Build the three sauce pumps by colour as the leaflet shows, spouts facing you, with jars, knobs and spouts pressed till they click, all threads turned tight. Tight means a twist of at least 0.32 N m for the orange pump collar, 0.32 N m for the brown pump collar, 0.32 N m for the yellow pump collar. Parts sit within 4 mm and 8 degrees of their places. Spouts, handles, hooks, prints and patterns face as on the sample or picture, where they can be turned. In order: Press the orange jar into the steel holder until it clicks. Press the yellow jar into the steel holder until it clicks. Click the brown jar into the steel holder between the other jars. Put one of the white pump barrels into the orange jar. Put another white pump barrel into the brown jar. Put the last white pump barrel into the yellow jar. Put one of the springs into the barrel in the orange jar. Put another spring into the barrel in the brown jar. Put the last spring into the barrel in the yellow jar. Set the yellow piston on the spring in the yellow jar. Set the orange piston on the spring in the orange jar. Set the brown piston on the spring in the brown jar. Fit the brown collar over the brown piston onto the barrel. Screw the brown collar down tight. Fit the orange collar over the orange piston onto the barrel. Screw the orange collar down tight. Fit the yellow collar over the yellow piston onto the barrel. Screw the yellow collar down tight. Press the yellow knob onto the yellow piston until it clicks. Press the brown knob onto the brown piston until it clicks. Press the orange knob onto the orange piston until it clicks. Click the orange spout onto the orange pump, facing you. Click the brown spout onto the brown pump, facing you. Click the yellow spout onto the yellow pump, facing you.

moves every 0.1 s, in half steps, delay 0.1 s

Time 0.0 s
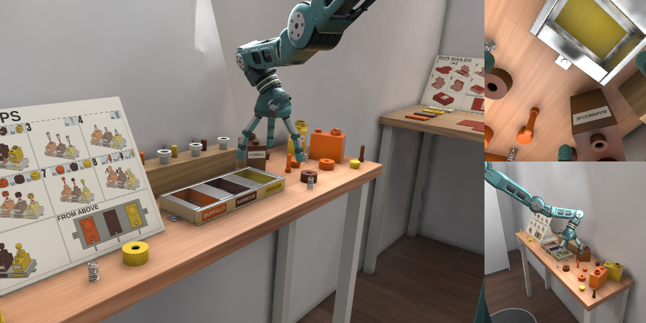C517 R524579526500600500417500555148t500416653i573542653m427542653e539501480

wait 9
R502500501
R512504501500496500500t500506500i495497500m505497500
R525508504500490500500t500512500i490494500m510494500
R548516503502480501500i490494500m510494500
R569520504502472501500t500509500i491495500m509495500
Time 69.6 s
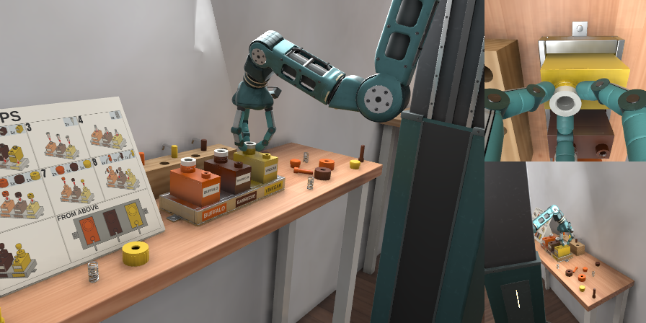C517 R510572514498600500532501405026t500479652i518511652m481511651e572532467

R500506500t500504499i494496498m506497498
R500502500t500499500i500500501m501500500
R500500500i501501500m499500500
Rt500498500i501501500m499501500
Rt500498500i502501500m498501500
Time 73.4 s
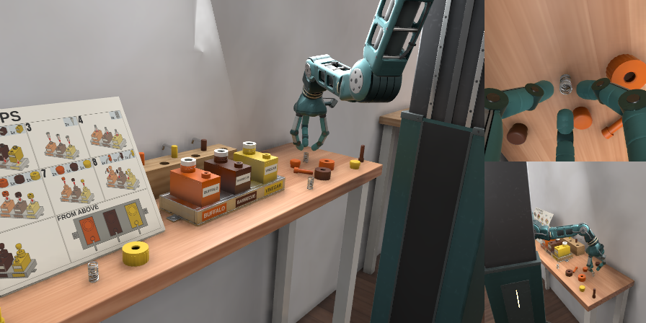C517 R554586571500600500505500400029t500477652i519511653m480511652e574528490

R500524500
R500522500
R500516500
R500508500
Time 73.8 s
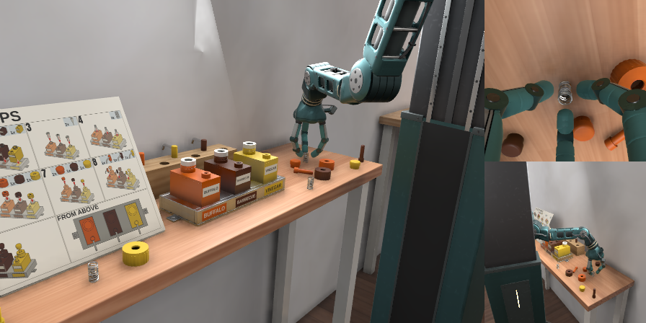C517 R555591571500600500505500400029t500477652i519511653m480511652e574528490

hold
hold
Rt500502500i497499500m502499500
Rt500504500i496497500m504497500
Rt500504500
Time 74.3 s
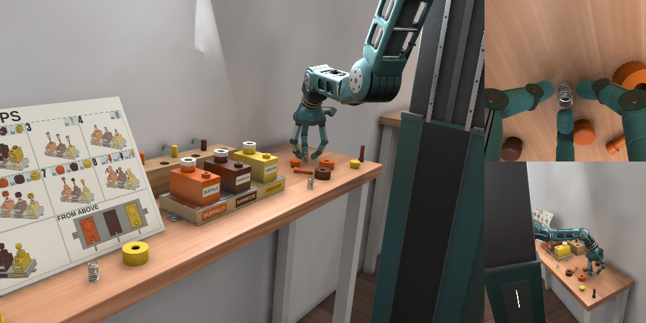C517 R555592571500600500505500400027t500478652i519511653m481511652e574528490

Rt500504500i495497500m504497500
Rt500504500i496497500m505497500
Rt500504500
Rt500502499i497498498m503498498
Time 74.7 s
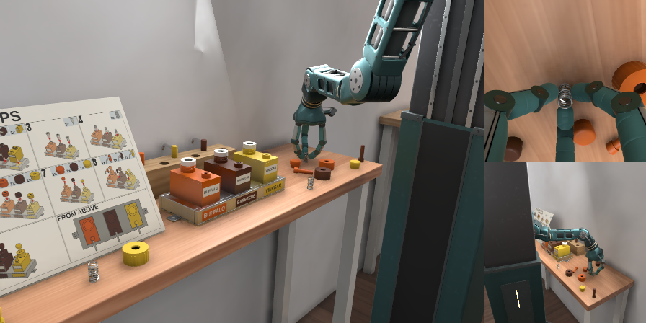C517 R555592571500600500505500400015t500483652i513508653m486508653e574528490

Rt500505498i492495496m507496496
Rt500509496i487493493m512493493
Rt500510495i487493493m513493493
hold
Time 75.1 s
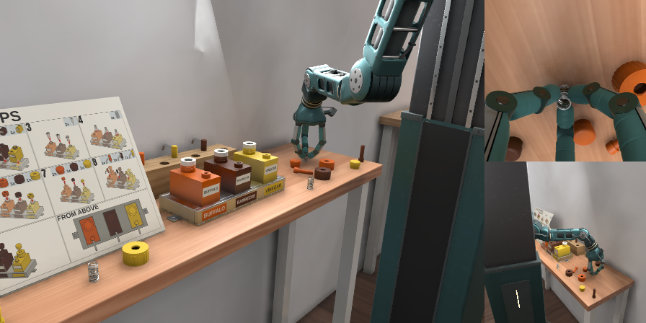C517 R555592571500600500505500400010t500485652i511506651m489507651e574528490

hold
R498482499501500498500m511493494
R494464495
R480452480
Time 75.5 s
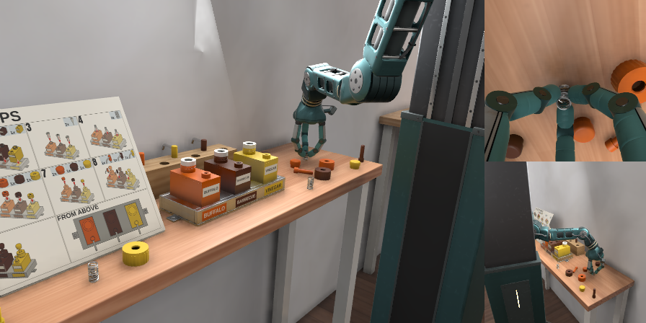C517 R554590571501600500505500400010t500486651i511506651m489507651e574528490

R465452464
R448452446
R436454435
R429458427
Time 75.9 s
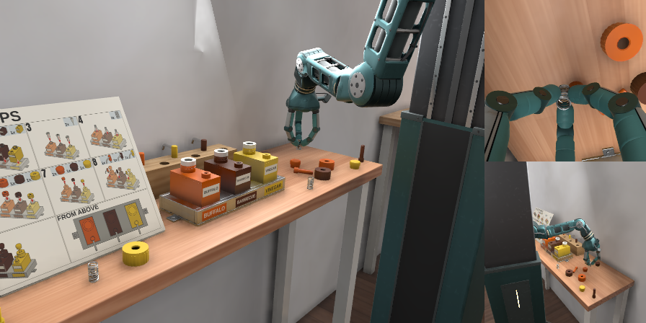C517 R546580563501600501505501400010t500486651i511506651m489507651e573529485

R428462426
R428462426497498500500
R428462426
R428462426
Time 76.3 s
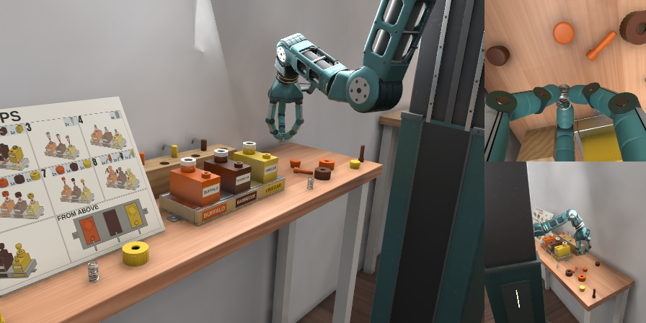C517 R532572547501600500506500400010t500486651i511506651m489507651e571531478

R428464426500498500500
R428464426
R429464425
R430466423497498500500
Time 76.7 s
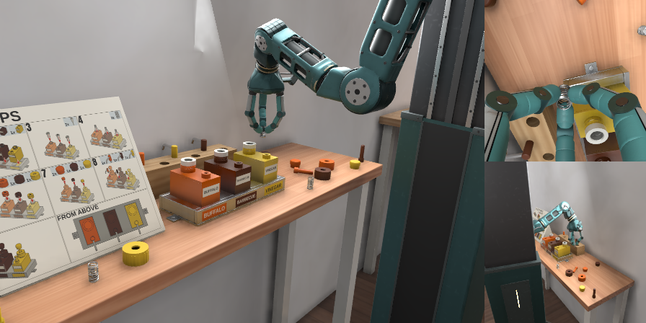C517 R515564530501600501507501400010t500486651i511506651m489507651e565530475

R431470421
R432476417499498502500i489493494m511492494
R435484414i489493494m511492494
R436490412498498499500i489493494m511492494
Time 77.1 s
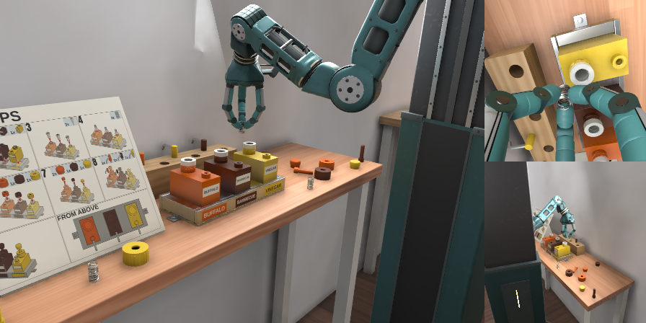C517 R503559515500600501508501400010t500486651i511506652m489507652e560529473

R437492411498498499500m510492494
R437492411m510492493
R437494411499498502500m510492493
R437496411m510492493
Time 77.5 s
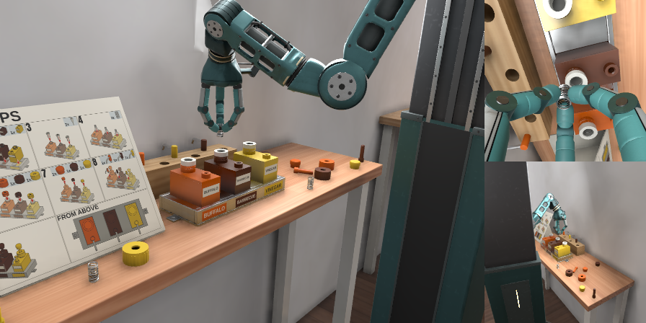C517 R491557497501600501509501400010t500486651i511506652m489506652e552527468

R441498411m510492494
R447506421498498499500i489493493m510492494
R456516435i489493493m510492494
R473526460i489493494m510492494
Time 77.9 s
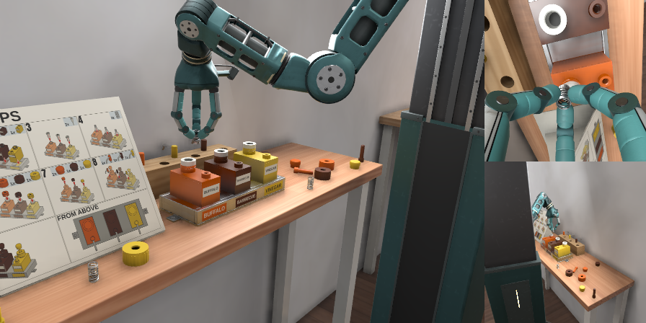C517 R479558479501600500511500401010t500486651i511506652m489506651e543524462

R489528482i490493494m510492494
R498520496i490493494m510492494
Ri490493494m510492494
Ri490493494m510492494
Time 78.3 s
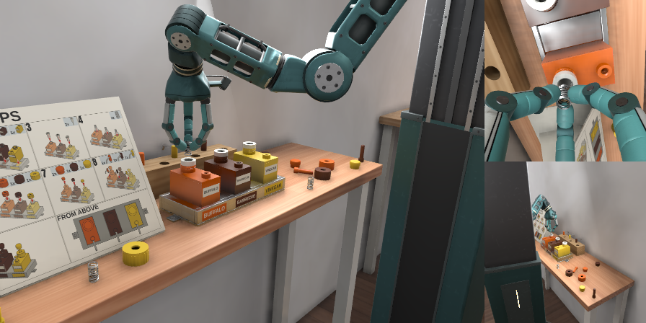C517 R477562475501600500511500401010t500486651i511506652m489506651e541523460

Ri490493494m510492494
R500502500i490493494m510492494
R503504500500500503500i490492494m510491494
R504506498502500504500i490492494m510491494
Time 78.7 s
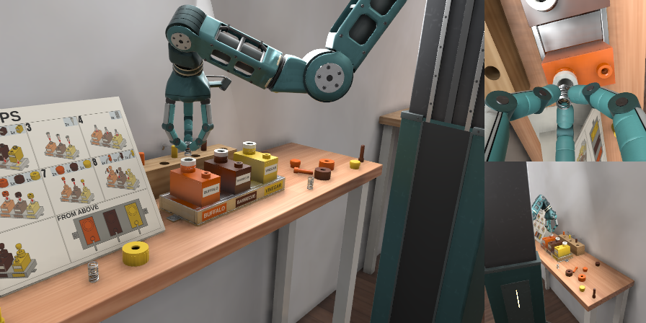C517 R477563475501600500511500401010t500486651i511506652m489506651e542523460

R504514498i490492494m510491494
R501520498i490492494m510491494
R500522500i490492494m510491494
R500516500i490492494m509491494
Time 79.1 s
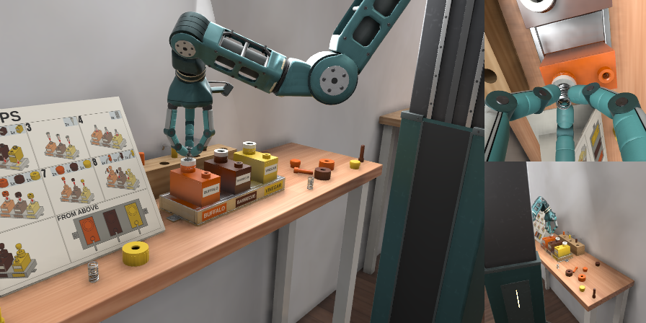C517 R477566475499600501511501401010t500486651i511506652m489506652e544524460

R500508500499500502500i490492494m509491494
R500502500i490492494m509491494
Ri490492494m509491494
Ri490492494m509491494
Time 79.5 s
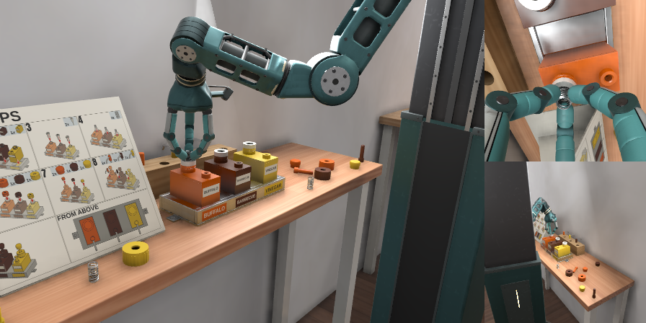C517 R477567475498600500511500401010t500486651i511506652m489507652e544524460

Rt500507496i492494495m507493495
Rt500503499i497498499m502498499
R500502500t500499500i501500500m499500500
Rt500499500i501501500m499501500
Rt500498500i502501500m499501500
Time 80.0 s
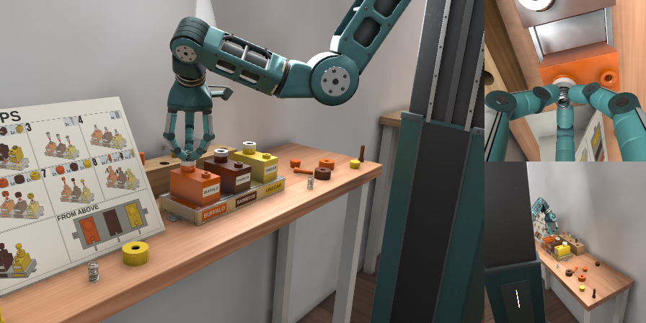C517 R477567475498600500511500401012t500485652i511507652m488507652e544524460

Rt500498500i502501500m498501500
Rt500494500i506504500m495503500
Rm494503500
Ri505503500
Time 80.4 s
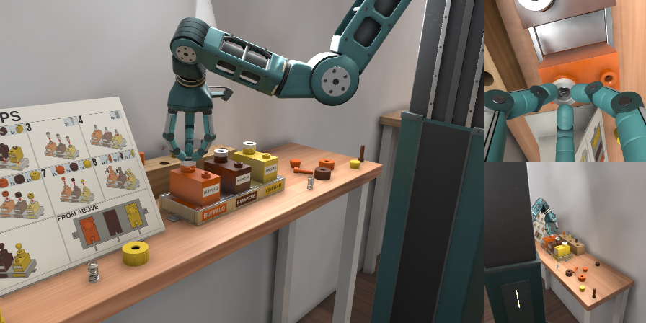C517 R477567475498600500511500401018t500482652i514508652m486508652e544524460

R501494498
R501480496
R502472481501500498500t500500501
R505478459
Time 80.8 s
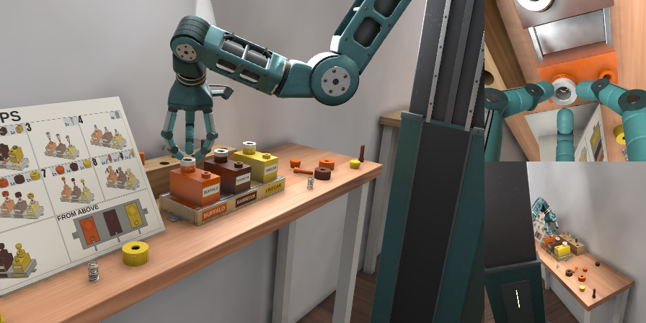C517 R477566475499600500511500401027t500478652i519511652m481511652e544524460

R511496436
R512518417
R515538406500498500500
R518552406498496499500i501500500
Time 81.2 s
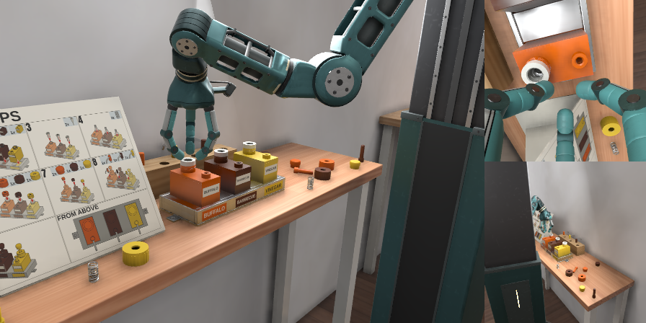C517 R479565463499600501511501401028t500478653i519511652m481511652e544524455

R519560414498494499500
R519564424
R519560437
R516546455497498500500
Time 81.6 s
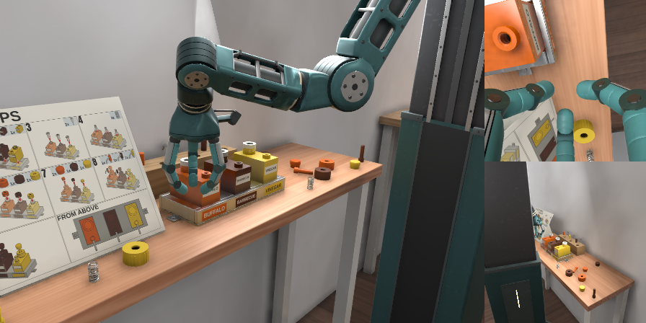C517 R483576445500600501514501401028t500478653i519511652m481511652e548525449

R512530471
hold
hold
hold
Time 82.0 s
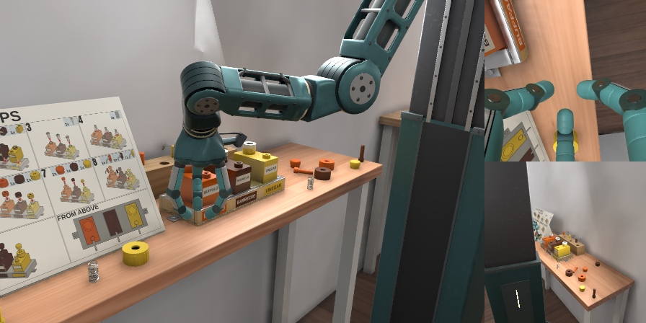C517 R486583439499600500515500401028t500478653i520511652m481511652e549525447

R500500500
hold
B507500500
B519500500
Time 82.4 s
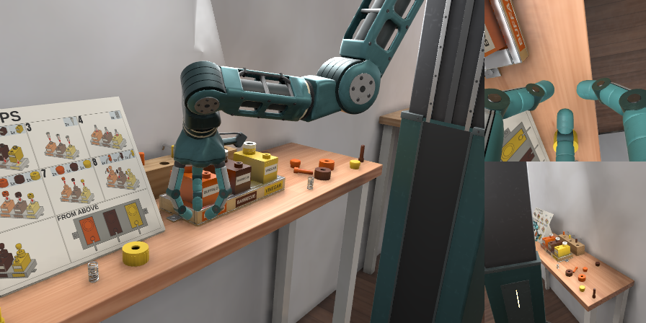C517 R485583438499600500515500401028t500478653i520511652m481511652e549525447

B535500500
B548500500
B558500500
B563500500
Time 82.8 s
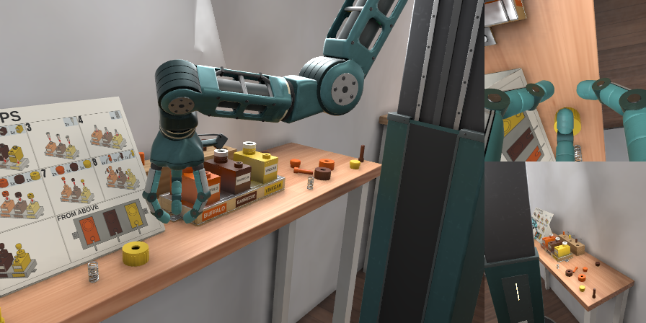C517 R474583431499600499515500401028t500478653i520511652m481511652e539525440

B564500500
B560500500
B553500500
B542500500
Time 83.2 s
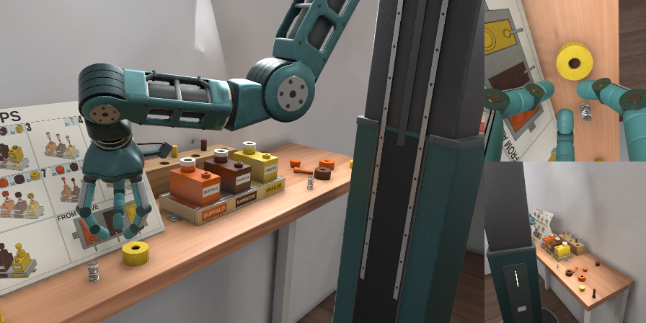C517 R452583416500600500515500401028t500478653i520511652m481511652e518525426

B529500500
hold
hold
hold
